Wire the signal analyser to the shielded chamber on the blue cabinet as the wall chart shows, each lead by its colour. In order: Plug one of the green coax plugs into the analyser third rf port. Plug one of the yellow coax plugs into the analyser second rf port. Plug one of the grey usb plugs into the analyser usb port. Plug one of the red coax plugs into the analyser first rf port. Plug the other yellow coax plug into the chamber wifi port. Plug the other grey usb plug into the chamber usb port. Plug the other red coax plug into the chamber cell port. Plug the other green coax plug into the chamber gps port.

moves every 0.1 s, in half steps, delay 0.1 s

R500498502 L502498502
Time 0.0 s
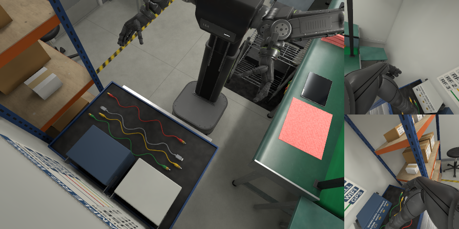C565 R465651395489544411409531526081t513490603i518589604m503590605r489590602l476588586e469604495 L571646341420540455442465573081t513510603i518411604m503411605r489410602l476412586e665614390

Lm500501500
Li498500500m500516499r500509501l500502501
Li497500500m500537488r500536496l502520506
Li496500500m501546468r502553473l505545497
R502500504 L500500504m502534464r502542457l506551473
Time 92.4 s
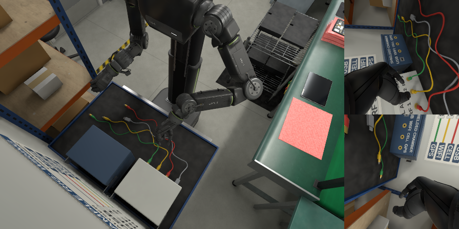C565 R415707380419557514483500401013t513522605i513557606m505537563r492534556l482533550e462713463 L497711314509567426600496508013t513479604i512443606m505464562r492467556l482467549e585692370

L475486554486454500500
L475486552486456500500e405574559
L474488550488460500500e397572577
L476490544490466498500e391568601
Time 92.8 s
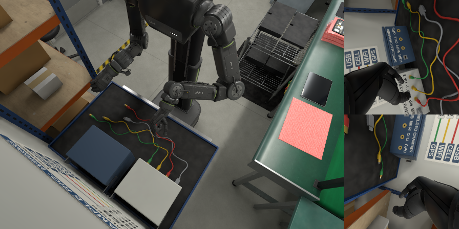C565 R415707380419557514483500401013t513522605i513557606m505537563r492534556l482533550e462713463 L494708323528561426594499535013t513479604i512443606m505464562r492467556l482467549e569705381

L482492534492474498500e407552595
L488496526494480498500e429532575
L494500516e454518548
L498500508498494498500e470510530
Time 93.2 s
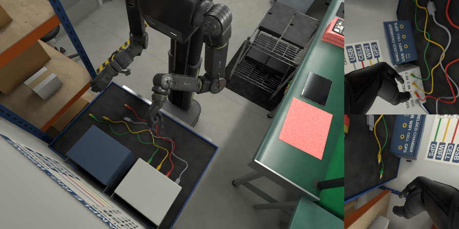C565 R415707380419557514483500401013t513522605i513557606m505537563r492534556l482533550e462713463 L491707329540558429587501549013t513479604i512443606m505464562r492467556l482467549e556712395

L500500504e484504516
hold
hold
hold
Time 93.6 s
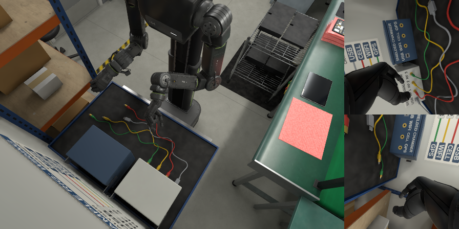C565 R415707380419557514483500401013t513522605i513557606m505537563r492534556l482533550e462713463 L491707329541557429586501551013t513479604i512443606m505464562r492467556l482467549e555712397

hold
hold
hold
L502500502
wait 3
B500502500
B500508500
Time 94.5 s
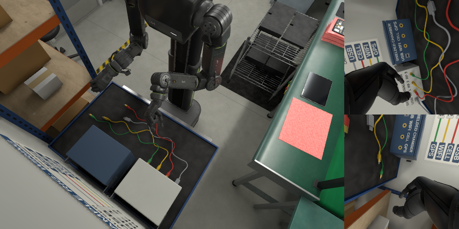C565 R415707380419557514483500401013t513522605i513557606m505537563r492534556l482533550e462713463 L491707329541557429586501550013t513479604i512443606m505464562r492467556l482467549e555712397

B500516500
B500525500
B501533500
B501540500
